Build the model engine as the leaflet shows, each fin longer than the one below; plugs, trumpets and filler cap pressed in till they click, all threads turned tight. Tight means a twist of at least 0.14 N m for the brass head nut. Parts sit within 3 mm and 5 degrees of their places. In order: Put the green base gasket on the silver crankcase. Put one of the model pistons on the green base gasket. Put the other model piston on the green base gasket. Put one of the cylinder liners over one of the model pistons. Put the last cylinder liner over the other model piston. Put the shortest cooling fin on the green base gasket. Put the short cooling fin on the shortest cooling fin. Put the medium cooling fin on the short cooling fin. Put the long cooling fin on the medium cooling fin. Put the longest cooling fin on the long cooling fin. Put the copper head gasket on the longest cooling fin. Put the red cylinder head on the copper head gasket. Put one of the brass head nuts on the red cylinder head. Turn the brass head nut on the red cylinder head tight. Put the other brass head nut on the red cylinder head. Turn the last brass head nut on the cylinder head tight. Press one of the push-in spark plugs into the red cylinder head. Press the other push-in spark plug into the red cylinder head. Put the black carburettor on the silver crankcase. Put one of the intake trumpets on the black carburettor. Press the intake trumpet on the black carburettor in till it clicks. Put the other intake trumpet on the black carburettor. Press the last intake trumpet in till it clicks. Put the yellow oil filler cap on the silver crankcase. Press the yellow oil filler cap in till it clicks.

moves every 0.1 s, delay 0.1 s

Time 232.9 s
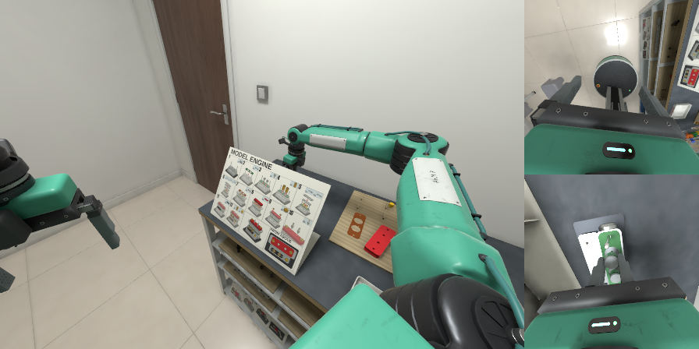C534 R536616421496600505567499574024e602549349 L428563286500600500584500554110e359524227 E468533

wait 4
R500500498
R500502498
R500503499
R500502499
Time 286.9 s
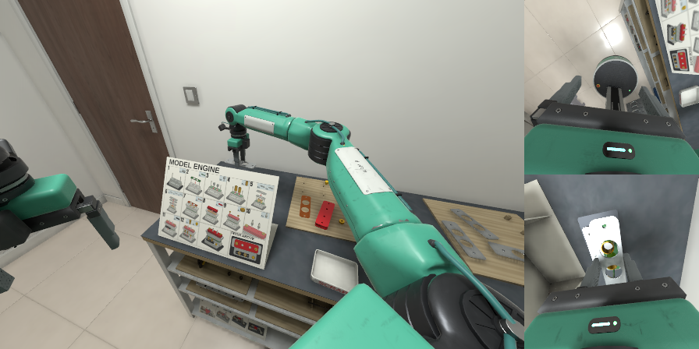C534 R477599423500600500537501593043e549546362 L429563285500600500584500554110e359524227 E468533

R499507498
R500506498
hold
hold
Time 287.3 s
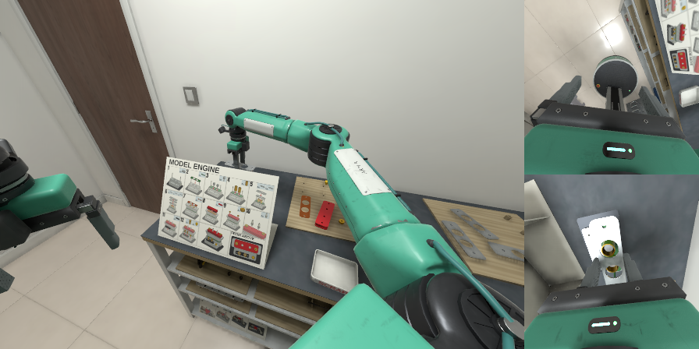C534 R476602423500600499538501592043e549548362 L429563285500600500584500554110e359524227 E468533

hold
R500499499
hold
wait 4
R503500496
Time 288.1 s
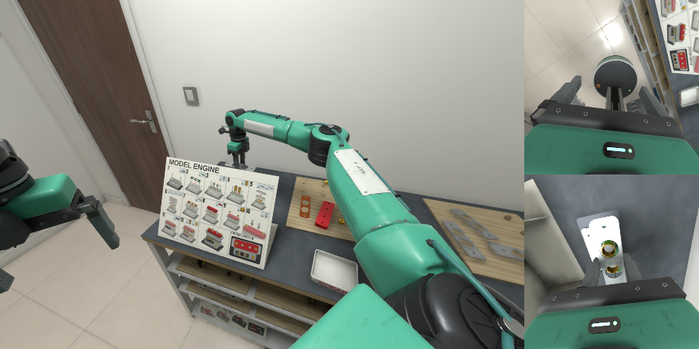C534 R476602423500600499538501592043e548548362 L429563285500600500584500554110e359524227 E468533

R506501494500499499500
R508501492
R509502492500499499500
R507502493
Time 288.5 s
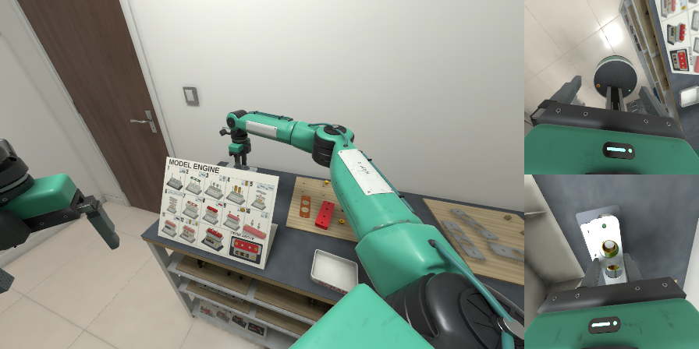C534 R479603420501600500537500593043e552548362 L429563285500600500584500554110e359524227 E468533

R504503495
R502503498
R501503499
hold
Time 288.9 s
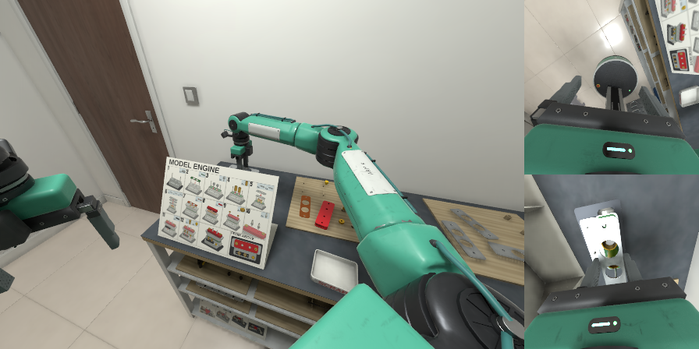C534 R480605419501600499537500593043e555549362 L429563285500600500584500554110e359524227 E468533

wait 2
R500499498
R500500498
R500506499
R501514499
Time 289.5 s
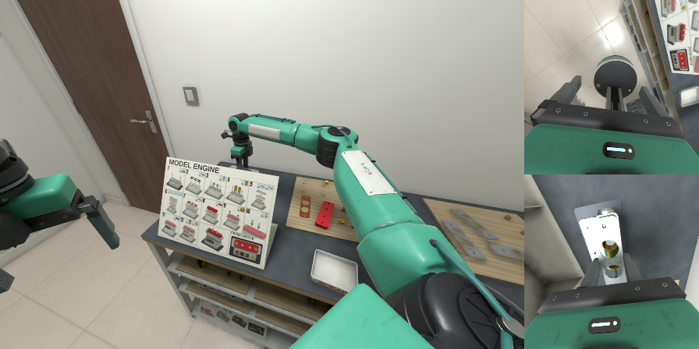C534 R480606419501600499537500593043e555550362 L429563285500600500584500554110e359524227 E468533

R501522499e497510501
R501526499e496510501
R501525499
R501521499
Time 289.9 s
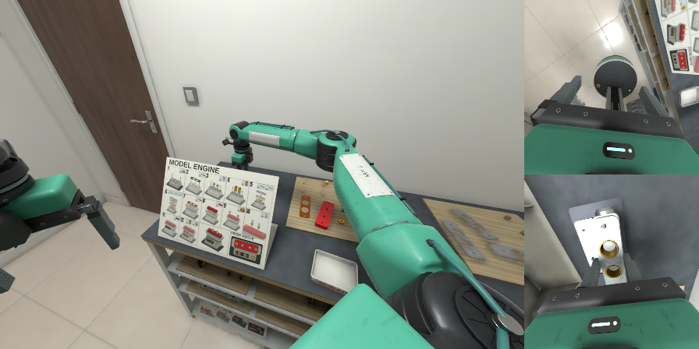C534 R480615419501600499537500593043e555553363 L429563285500600500584500554110e359524227 E468533

R501514499
R501508499
hold
hold
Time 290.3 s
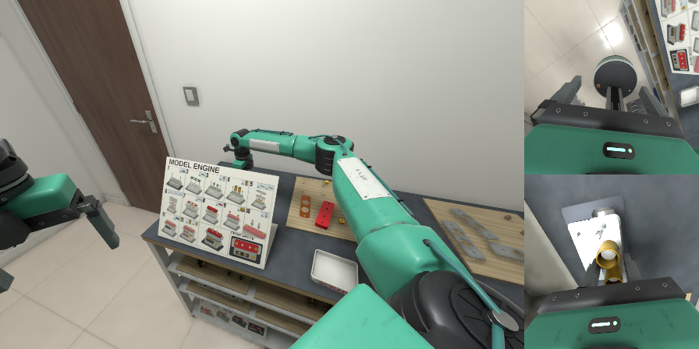C534 R480622419501600499536500593043e555556363 L429562285500600500584500554110e359524227 E468533

R501499499
hold
R501499499501500500513
hold
hold
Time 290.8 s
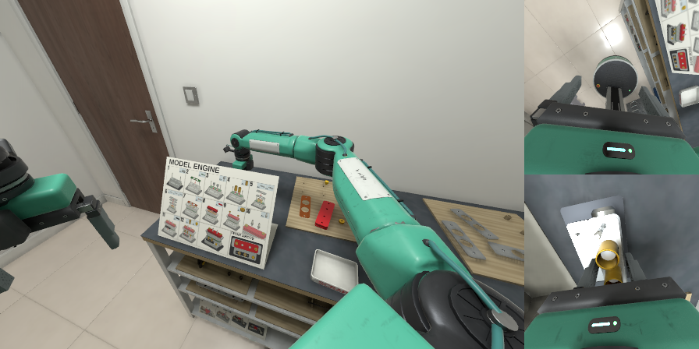C534 R480623419501600500536500593051e555557363 L429563285500600500584500554110e359524227 E468533

hold
R500498498
R500491498
R500483499
R500471499
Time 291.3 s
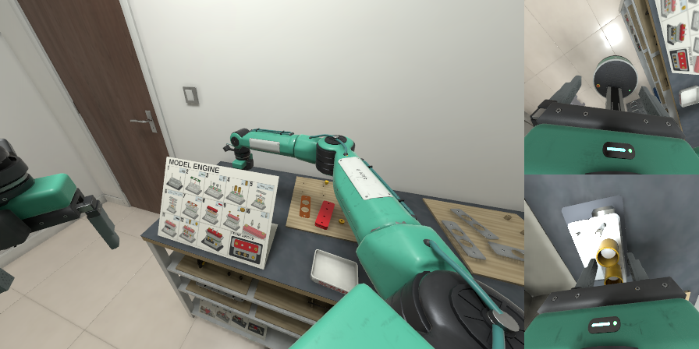C534 R480620419501600500536499593056e555556363 L429563285500600500584500554110e359524226 E468533

R499462499e495484499
R499461498e493481499
R500465498500500499507
R500474499
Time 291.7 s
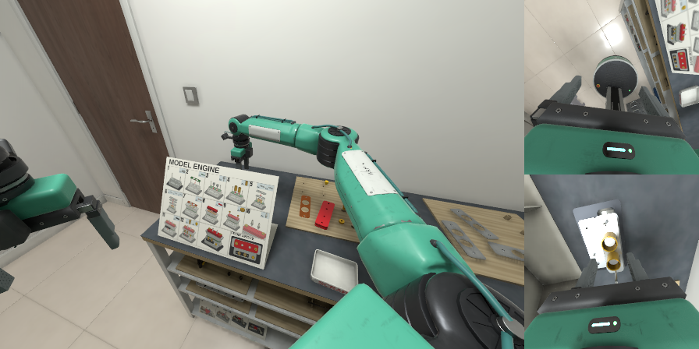C534 R480605419501600500537499593059e555549363 L429562285500600500584500554110e359524227 E468533

R500484499
R500492499
hold
hold
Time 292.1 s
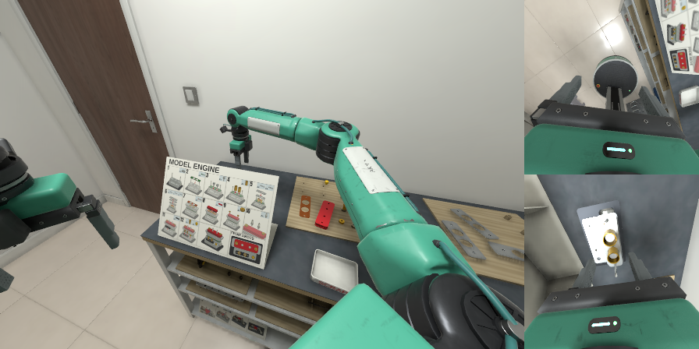C534 R480599419502600500537499593063e554546362 L429562285500600500584500554110e359524227 E468533

hold
R501499499
R500499499
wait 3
B500499498
B499495491
B497490480
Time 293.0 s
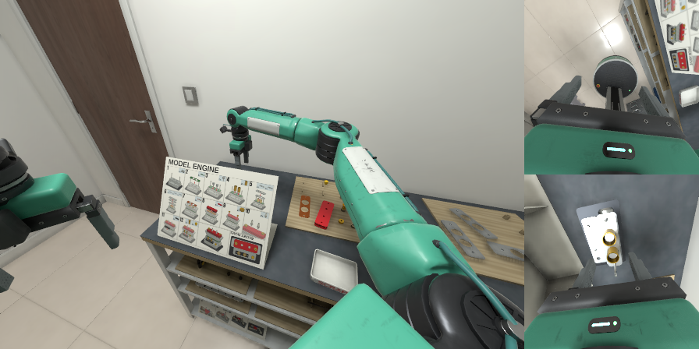C534 R480599419502600500537499593063e554546362 L429562285500600500584499554110e359524226 E468533

B495485469
B493479460
B492475452
B491471443
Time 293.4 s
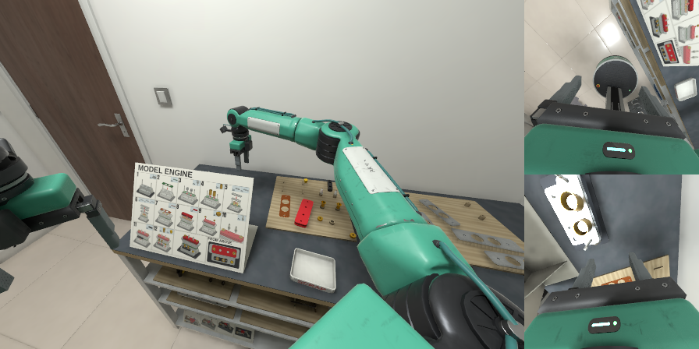C534 R480599419502600500537499593063e551546362 L429562285500600500584499554110e358524223 E468533

B489468435
B488465430
B487464427
B487462423
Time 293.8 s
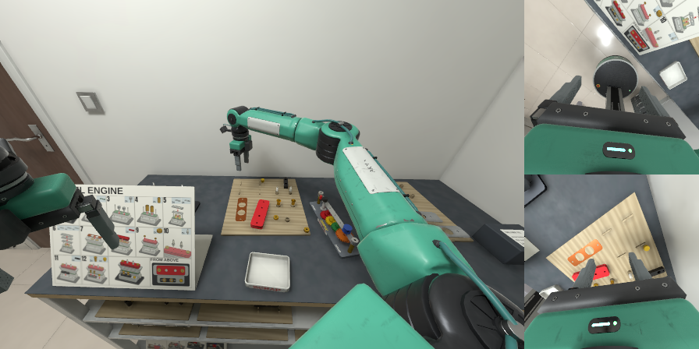C534 R480599419502600500537499593063e548546362 L429562285500600500584500554110e357524221 E468533

B487461422
B486461422
B486462424
B487464426
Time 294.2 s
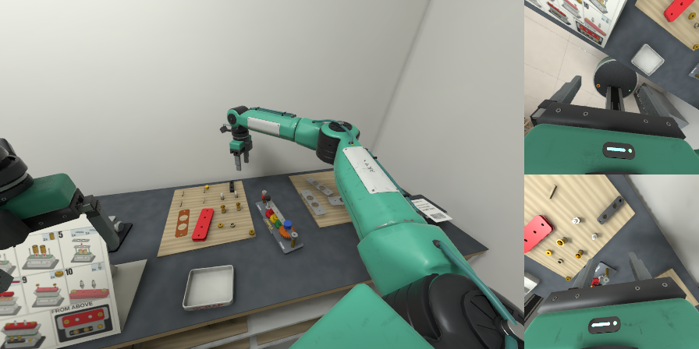C534 R480599419502600500537499593063e548546362 L429562285500600500584500554110e357524221 E468533

B489466431
R499499498500500500500 B490468437
B491472445
B492476452
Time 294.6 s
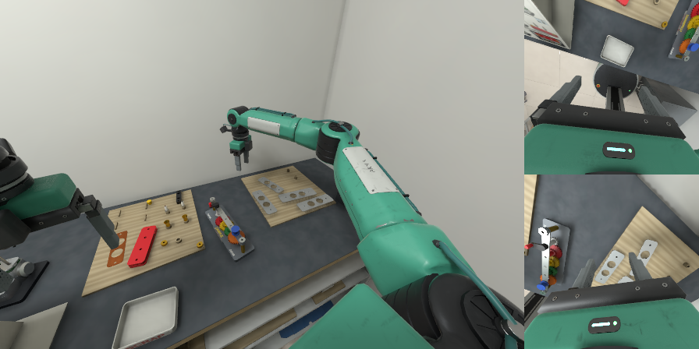C534 R480599419501600500537500593063e549546362 L428562285500600500584500554110e357524222 E468533

B494481462
B495486471
B497491482
B499496492
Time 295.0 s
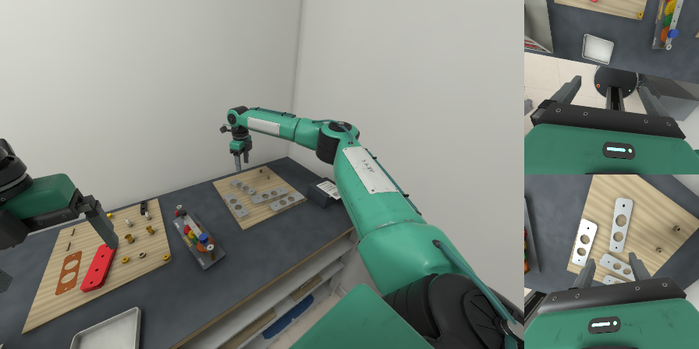C534 R480599419501600500537500593063e552546362 L428562285500600500584500554110e358524225 E468533

hold
hold
hold
hold
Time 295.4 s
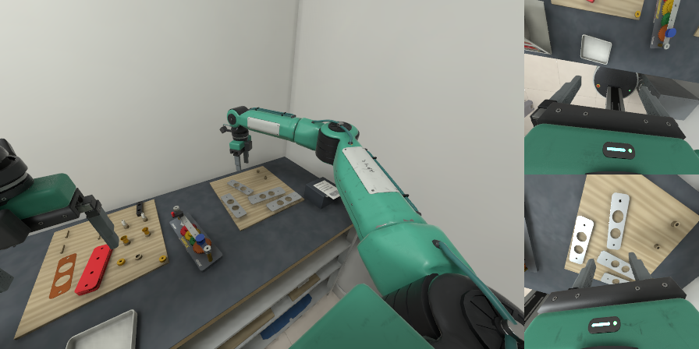C534 R480599419502600500537500593063e554546362 L428563285500600500584500554110e359524227 E468533

R498504503500504500500
R493510507500509500500
R488519512500515501500
R485527516501519501500
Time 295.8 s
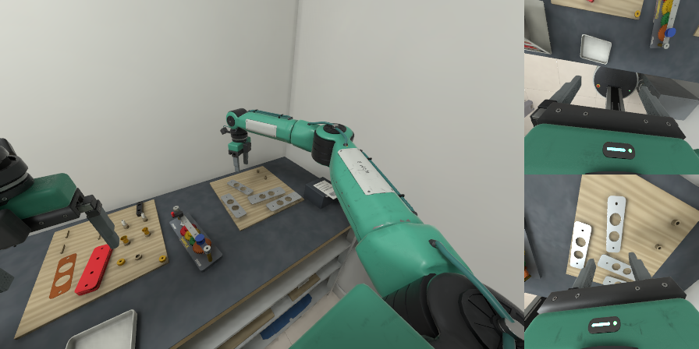C534 R478603422501600500545500589063e551547362 L428562286500600500584500554110e359524227 E468533

R488538513501516500500
R493543508500509500500
R498539504e488520498
R500530500e493515499
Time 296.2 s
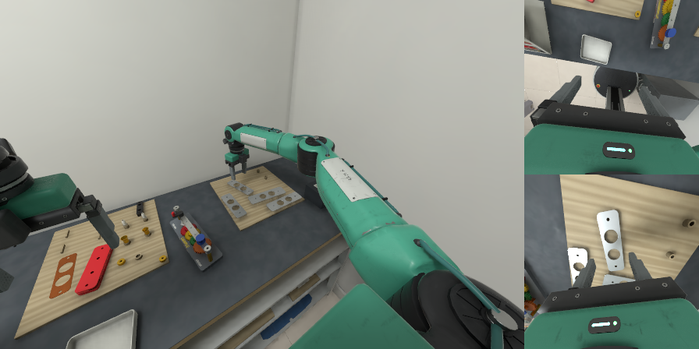C534 R473620427501600499562500579063e541557362 L429562285500600500584500554110e359524226 E468533

R501520499501500500500e495511499
R500513498
R500505499
hold
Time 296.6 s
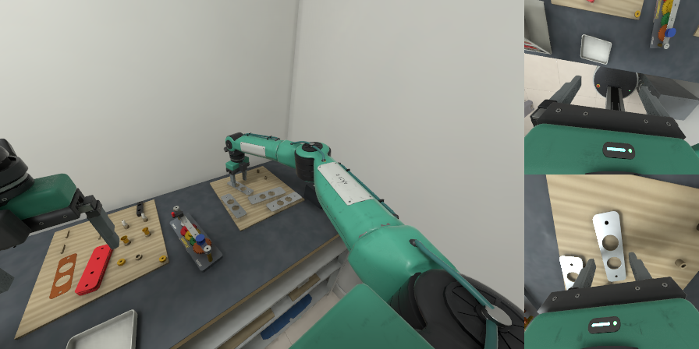C534 R473629427501600500562500579063e540561362 L429563285500600500584500554110e359524227 E468533

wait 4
R501498498
hold
hold
R501499499
hold
hold
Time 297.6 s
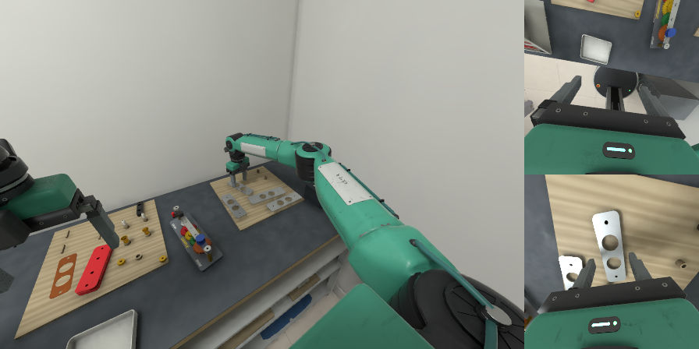C534 R473629427501600500562500579063e541561362 L429563285500600500584500554110e359524227 E468533

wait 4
R501504499
R500509500500501500500
R500512500
R500511499
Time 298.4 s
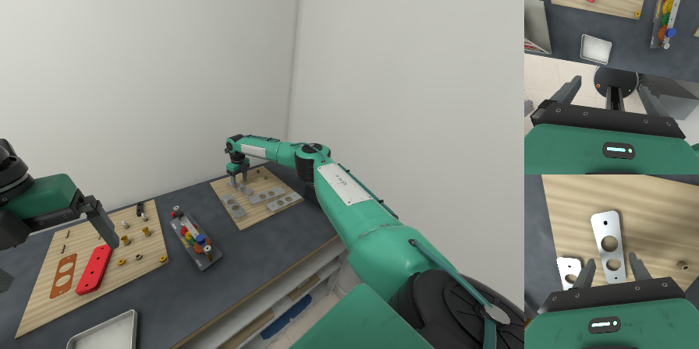C534 R473631427501600500562500578063e540563362 L429563285500600500584500554110e359524227 E468533

R500509498
R500507498
R500503499
R500500499
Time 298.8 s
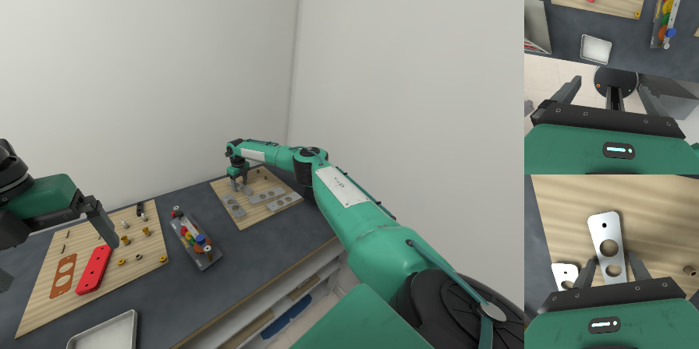C534 R473636427501600500562500578063e539565362 L429563285500600500584500554110e359524227 E468533

hold
R501499499500500500460
R501499499500500500460
R501499498500500500460
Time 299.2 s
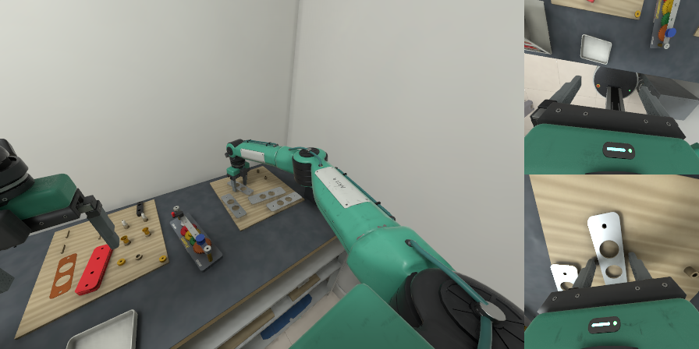C534 R473636427501600500562500578062e539565362 L429563285500600500584500554110e359524227 E468533

R500498498500500500490
R500498499500500500490
R500498499501500500490
hold
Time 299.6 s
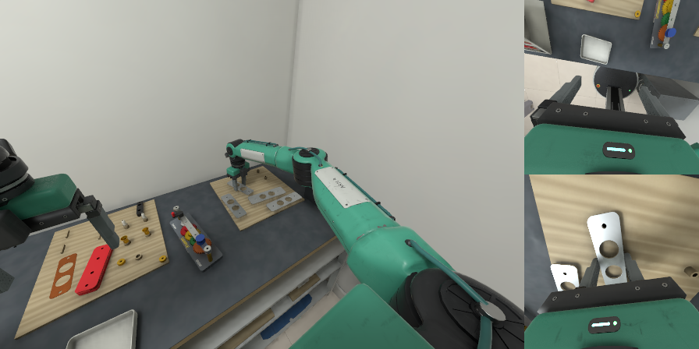C534 R473636427501600500562500578046e539565362 L429563285500600500584500554110e359524226 E468533

R501498499500500500500
hold
hold
R501493498
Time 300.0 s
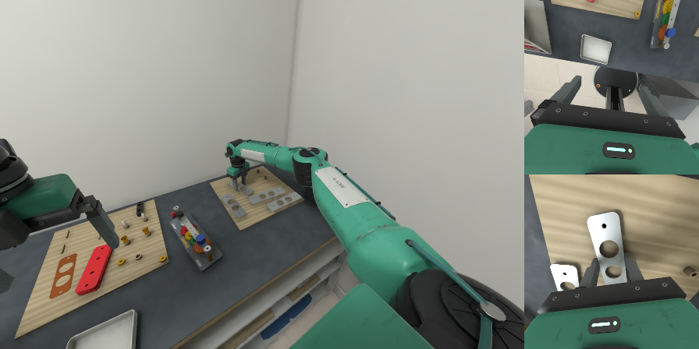C534 R473636427501600500562499578046e539565362 L429563285500600500584500554110e359524227 E468533

R501486498
R500476499
R499467498e497484500 Le500502501
R495456494e496477499
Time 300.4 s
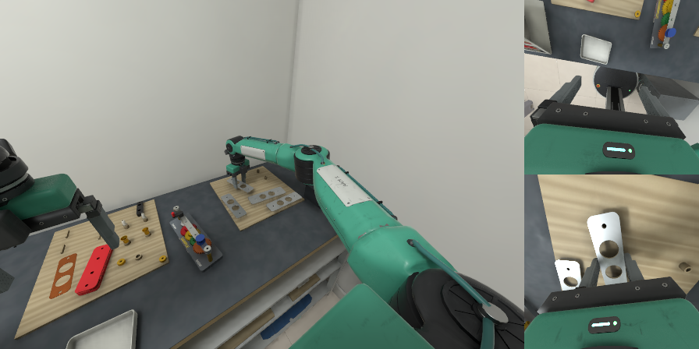C534 R473632427501600500562499578046e540563362 L429563285500600500584500554110e359524226 E468533

R489449489500498500500
R477452480500492500500
R466461471500487500500
R458470465500486500500e474485495
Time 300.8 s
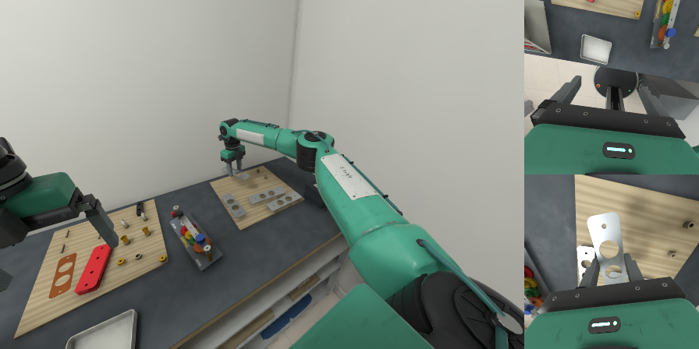C534 R468610423501600500558499581046e539552362 L429562285500600500584500554110e359523226 E468533

R455477464500487500500e470488493
R453484462500486500500e466494492
R453489461500483500500e466497490
R453493461500481501500e464498489
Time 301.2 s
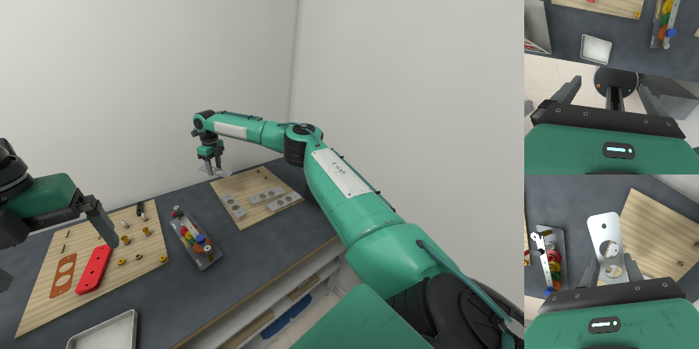C534 R448600407501600501539499592046e529547359 L429562285500600500584500554110e359524227 E468533

R452495461499482501500e460500486
R452497461499483501500e458503484
R452499461500484501500e457503481
R457500464501485500500
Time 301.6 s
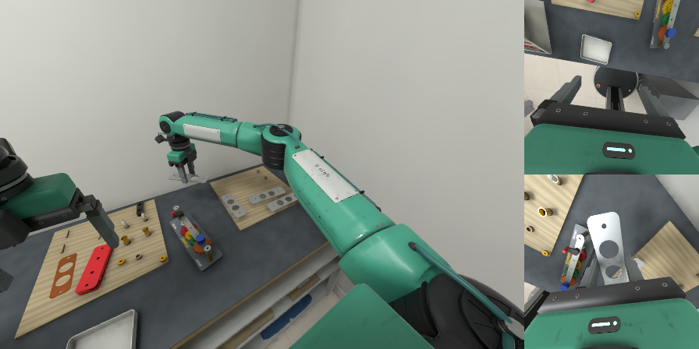C534 R426598390500600499512500599046e513546353 L429562285500600500584500554110e359524227 E468533

R461499468501487500500
R468499474500489501500
R476499479500491501500
R485499486500494501500
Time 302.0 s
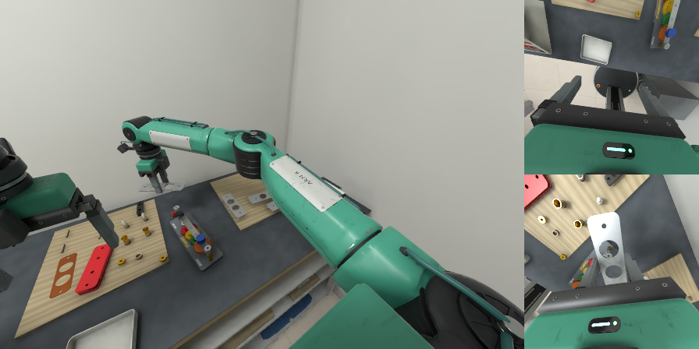C534 R409598376500600500492500600046e497547345 L429562285500600500584500554110e360524227 E468533

R491499491500497500500
R496498495
hold
hold
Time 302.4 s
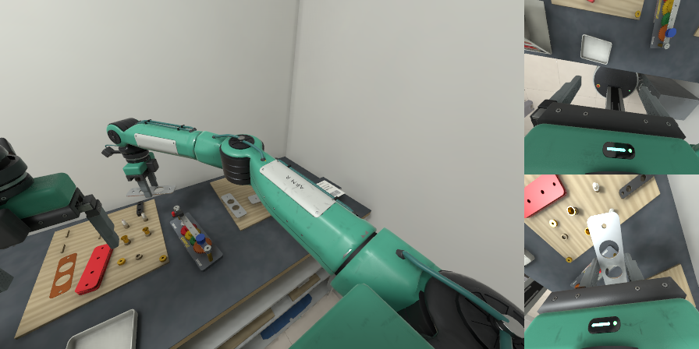C534 R403598372500600500486500599046e492548341 L429562285500600500584500554110e360524227 E468533

hold
hold
hold
R503499500
hold
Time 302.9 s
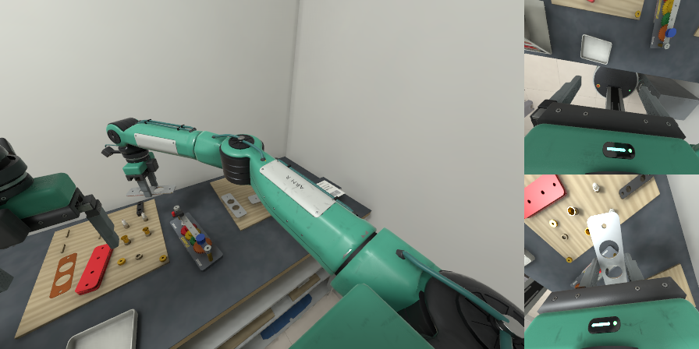C534 R403598372500600500486500599046e492547341 L429562285500600500584500554110e360524227 E468533

hold
hold
B500502501
B502509505
